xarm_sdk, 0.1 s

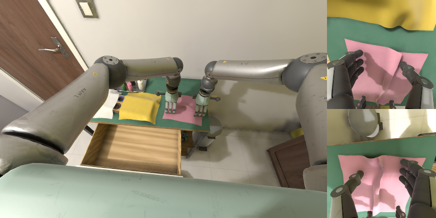R 593 -179 828, 0 0 -100, -100 2 0, 86, tips 0 -53 145, 23 51 147, 0 51 147, -23 51 147. L 599 -3 829, 1 -1 -100, 100 -3 1, 86, tips 0 53 145, 23 -51 147, 0 -51 147, -23 -51 147. Base. Head 5 56. Camera 128 5 1489, 55 5 -83, 9 -100 0
right.set_servo_cartesian([592.6, -179.4, 828.0, 179.9, 0.0, -90.9])
right.set_gripper_position(578)
right.move_thumb(0.0, -52.6, 145.5)
right.move_index(23.0, 51.0, 146.7)
right.move_middle(0.0, 50.8, 146.8)
right.move_ring(-23.0, 50.8, 147.1)
left.set_servo_cartesian([599.1, -3.1, 829.2, 179.6, 0.4, 88.3])
left.set_gripper_position(581)
left.move_thumb(0.0, 53.0, 144.8)
left.move_index(23.0, -50.8, 147.0)
left.move_middle(0.0, -51.0, 146.8)
left.move_ring(-23.0, -50.9, 146.9)
base.move(0.0, 0.0, 0.0)
head.move(5.1, 56.0)

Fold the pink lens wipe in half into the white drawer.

right.set_servo_cartesian([590.8, -179.2, 831.9, 179.9, -0.1, -90.9])
right.set_gripper_position(583)
right.move_thumb(0.0, -52.6, 145.4)
right.move_index(23.0, 50.8, 146.6)
right.move_middle(0.0, 50.5, 146.8)
right.move_ring(-23.0, 50.7, 147.0)
left.set_servo_cartesian([597.4, -2.3, 833.2, 179.6, 0.4, 88.3])
left.move_thumb(0.0, 52.0, 144.8)
left.move_index(23.0, -50.6, 146.9)
left.move_middle(0.0, -50.9, 146.8)
left.move_ring(-23.0, -50.8, 146.8)
base.move(0.0, 0.1, 0.0)
